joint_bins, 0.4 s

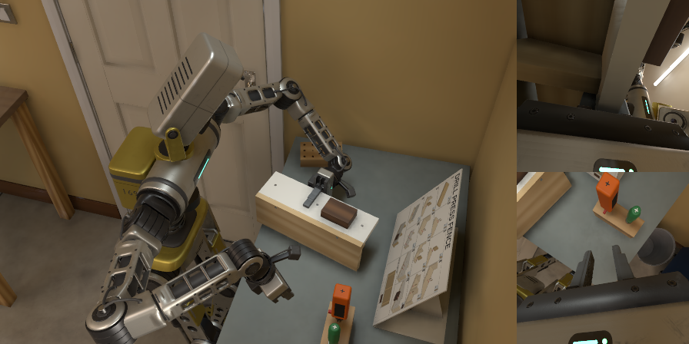R joints 139 74 -122 124 -72 70 2, 396 -243 314, 30 30 -91, 71 -71 0, 31. L joints 63 55 -103 81 -4 78 -36, 360 155 135, -29 -96 -1, 2 -2 100, 18. Torso joints 469. Base. Camera 598 -909 1445, -24 65 -73, 96 29 -5

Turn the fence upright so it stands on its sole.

128 128 128 128 128 128 128 72 158 145 119 158 109 104 152 0 129 128 128 128
